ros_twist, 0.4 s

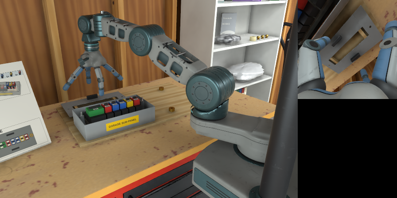R 727 207 106, 3 1 -100, 100 -9 3, 136, tips 0 -77 158, 124 0 138, 0 77 158, -124 0 138. Base. Camera -246 622 476, 75 -54 -39, -59 -81 -1

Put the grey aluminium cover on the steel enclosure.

twist: {linear: {x: -0.001, y: 0.000, z: -0.054}, angular: {x: -0.02, y: 0.04, z: 0.00}}
gripper: {position: 0.136}
thumb: {thumb_x: 0.000, thumb_y: 0.000, thumb_z: 0.000}
index: {index_x: 0.000, index_y: 0.000, index_z: 0.000}
middle: {middle_x: 0.000, middle_y: 0.000, middle_z: 0.000}
ring: {ring_x: 0.000, ring_y: 0.000, ring_z: 0.000}
cmd_vel: {linear: {x: 0.000, y: 0.000}, angular: {z: 0.000}}
